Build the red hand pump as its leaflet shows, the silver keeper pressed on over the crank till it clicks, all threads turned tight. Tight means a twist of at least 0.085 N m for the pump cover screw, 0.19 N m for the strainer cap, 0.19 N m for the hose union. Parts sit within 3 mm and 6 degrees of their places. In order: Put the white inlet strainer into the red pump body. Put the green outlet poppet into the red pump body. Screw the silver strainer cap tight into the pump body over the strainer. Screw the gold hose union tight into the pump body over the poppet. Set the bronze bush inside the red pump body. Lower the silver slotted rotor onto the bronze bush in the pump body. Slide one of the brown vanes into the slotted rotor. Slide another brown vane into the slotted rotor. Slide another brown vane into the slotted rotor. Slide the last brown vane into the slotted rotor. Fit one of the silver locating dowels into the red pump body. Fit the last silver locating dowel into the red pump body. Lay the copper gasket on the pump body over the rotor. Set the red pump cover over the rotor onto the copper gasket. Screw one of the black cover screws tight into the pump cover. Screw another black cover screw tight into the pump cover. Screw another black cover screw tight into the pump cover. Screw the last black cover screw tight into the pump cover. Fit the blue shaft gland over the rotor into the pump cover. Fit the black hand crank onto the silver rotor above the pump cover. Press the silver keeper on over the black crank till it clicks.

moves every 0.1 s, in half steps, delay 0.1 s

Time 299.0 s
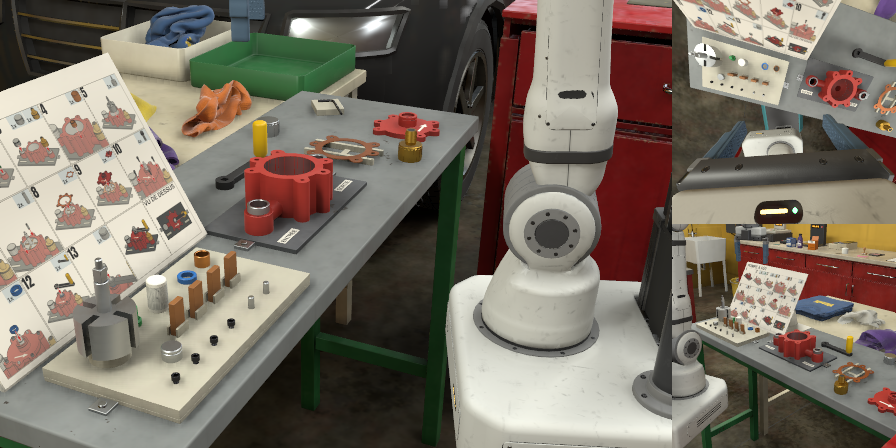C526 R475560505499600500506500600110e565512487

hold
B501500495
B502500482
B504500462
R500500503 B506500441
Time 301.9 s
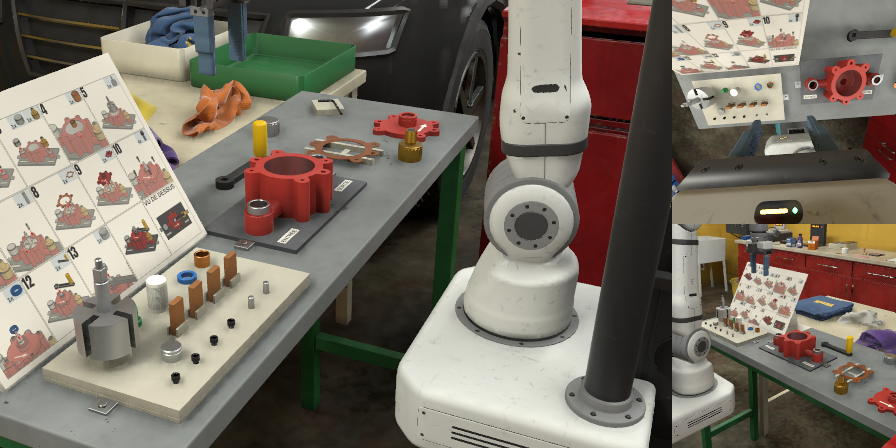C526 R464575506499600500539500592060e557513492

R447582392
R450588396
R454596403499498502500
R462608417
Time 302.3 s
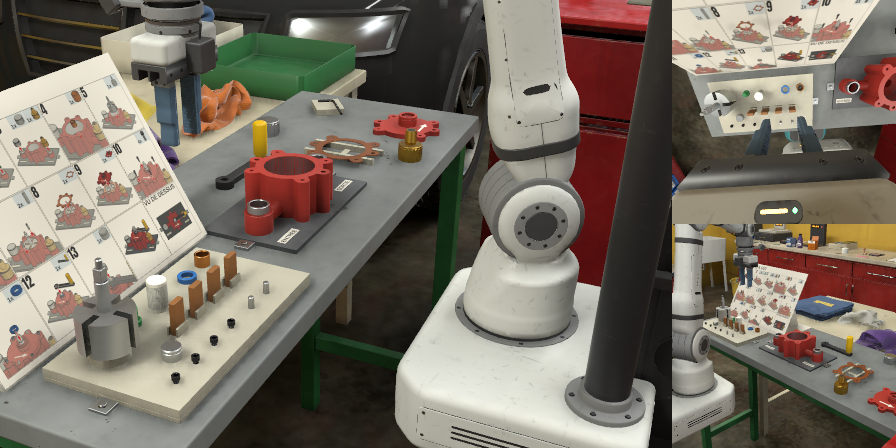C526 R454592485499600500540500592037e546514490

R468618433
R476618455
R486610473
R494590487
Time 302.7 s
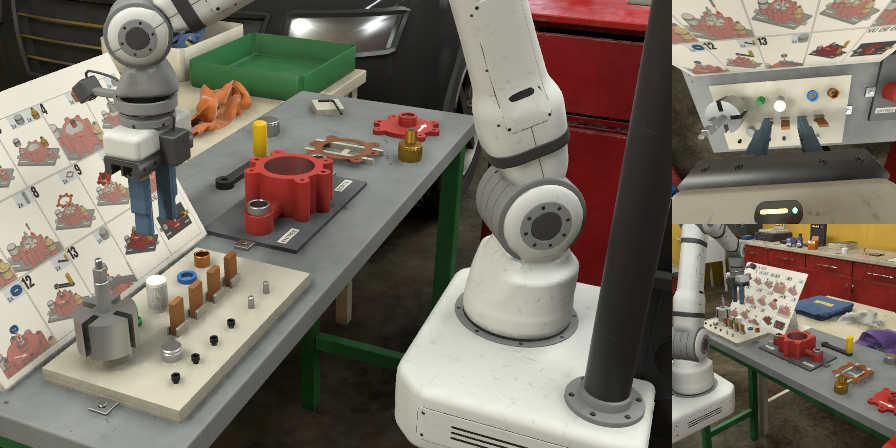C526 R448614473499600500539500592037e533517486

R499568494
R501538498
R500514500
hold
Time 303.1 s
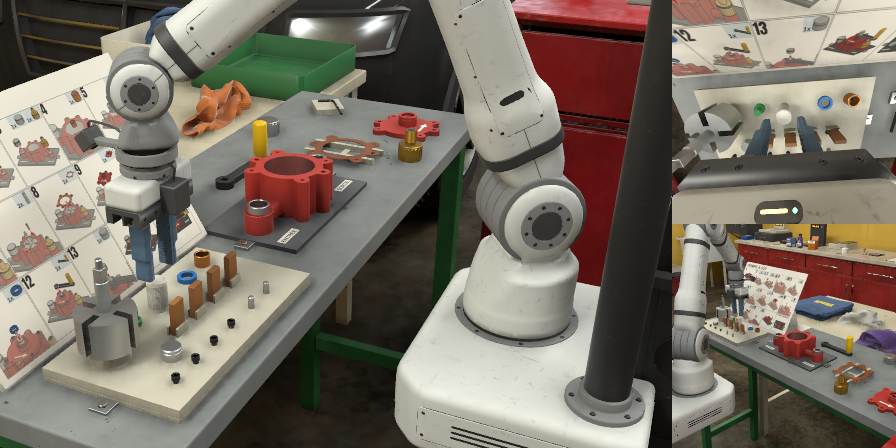C526 R447626471499600500539501592037e526520485

hold
hold
R499510502
R496520502
R496524502
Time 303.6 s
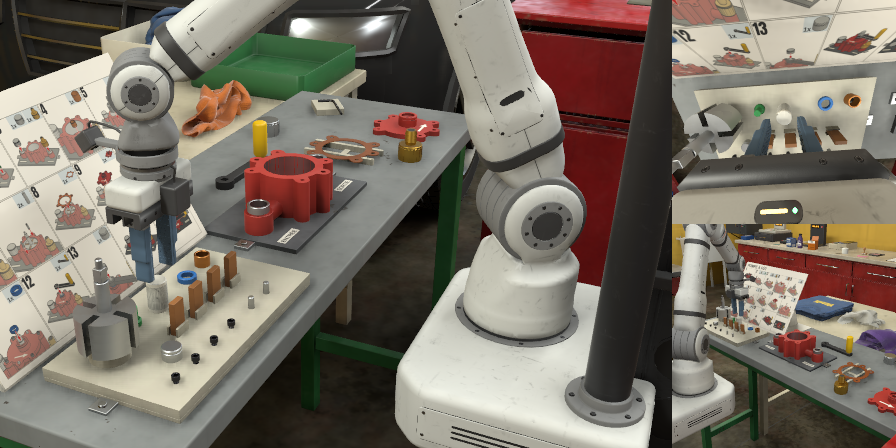C526 R447627472498600499539501592037e526520485

R497520501
R500512500500498500500
hold
hold
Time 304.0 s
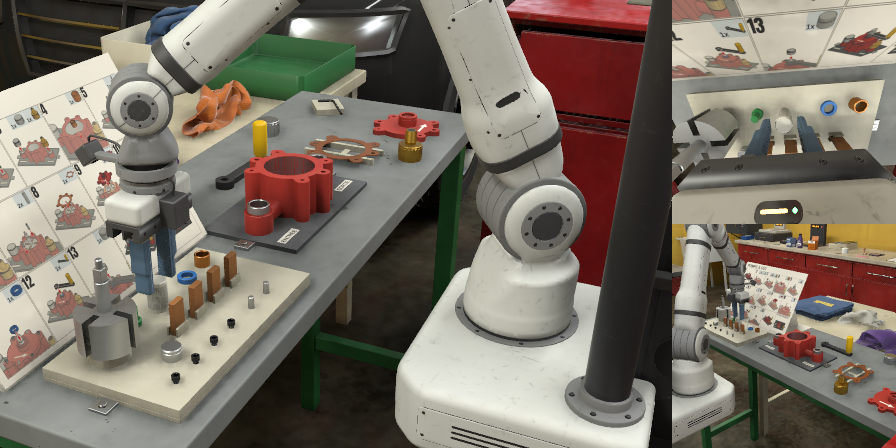C526 R447631472499600499539501592037e523521484

hold
R500498500500500500463
hold
hold
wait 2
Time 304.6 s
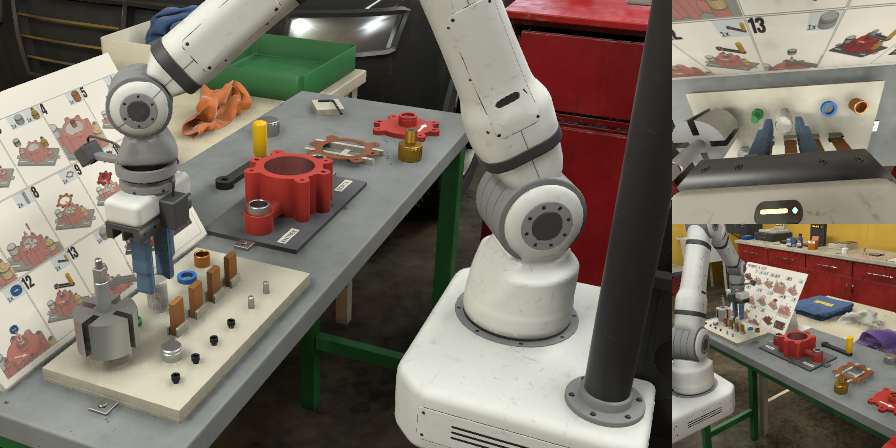C526 R447631472499600499538501592027e523521484

hold
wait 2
R506484513
R513468529
R528456562
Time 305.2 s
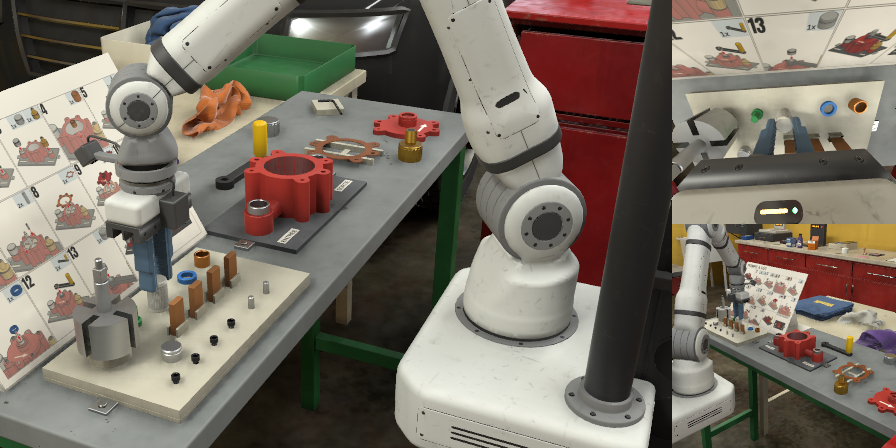C526 R447630472499600500538501592023e524521485

R540456591
R550456613
R553454620
R553456623
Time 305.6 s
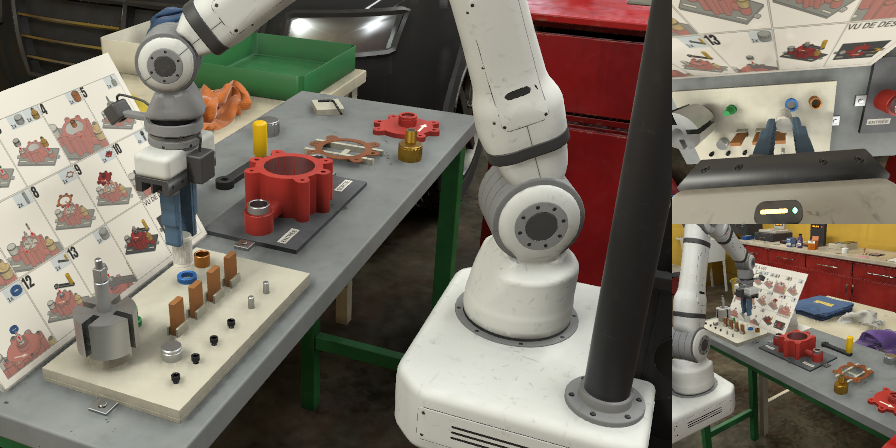C526 R454622489498600499538502592023e535517491

R555462624
R554470625
R553480623501498498500
R549502611
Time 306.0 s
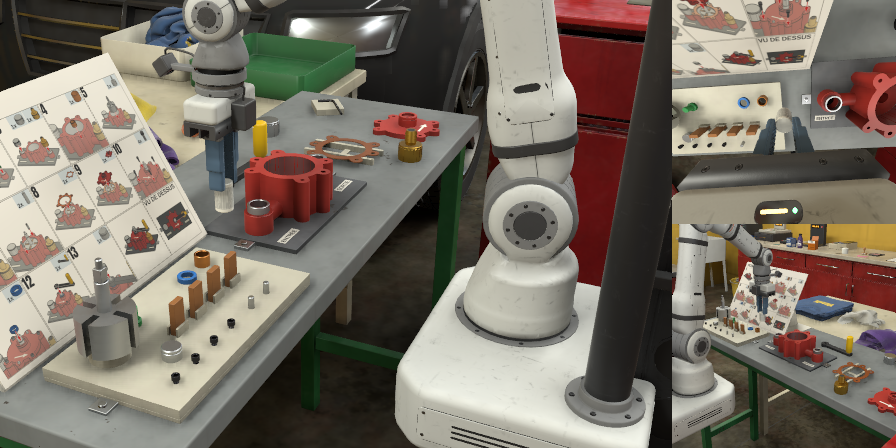C526 R465614513498600499538502592023e546514495

R541524589
R526540556
R513544529
R504530509
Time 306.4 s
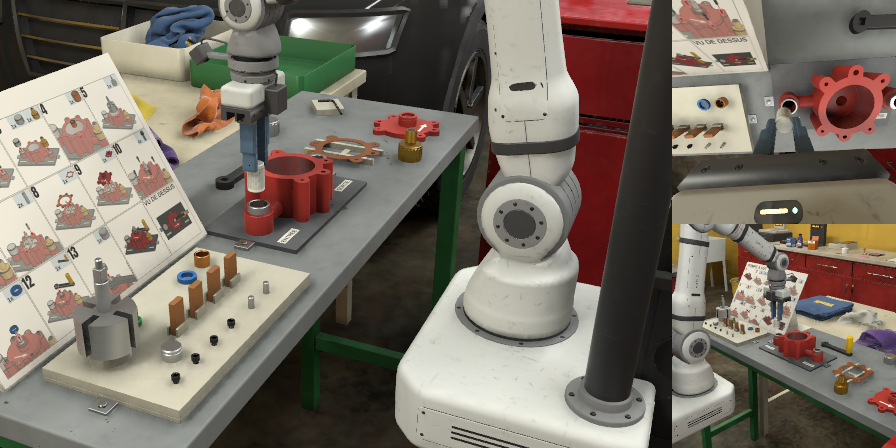C526 R473617531499600499538502593023e547514499

R501512503
hold
hold
hold
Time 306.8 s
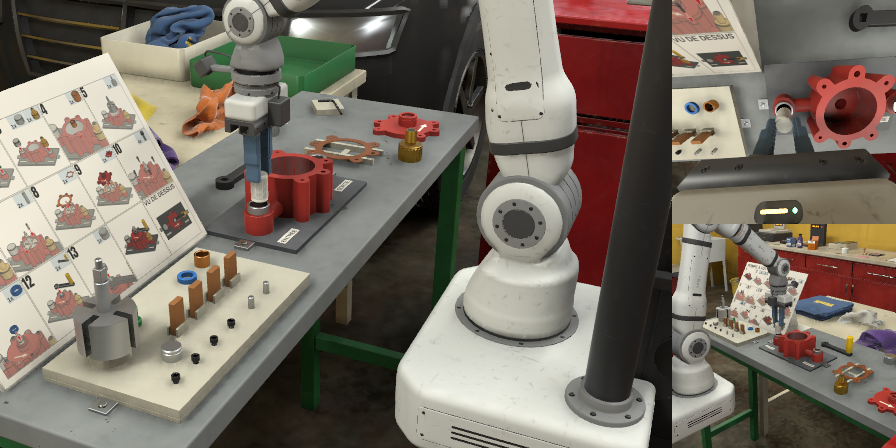C526 R473621533499600500537501593023e546514500

R500502500
R497506501
R496510502
R497512501
R500512500
